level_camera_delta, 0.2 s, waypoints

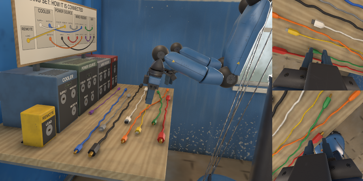R 226 311 1390, -12 99 10, 73 2 68, 29. L 74 310 983, -17 98 5, 4 -5 100, 28. Base. Camera 427, 1 26 97, 100 -5 0

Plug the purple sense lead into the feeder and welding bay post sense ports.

R496504518505517504500 L495505518502487506500
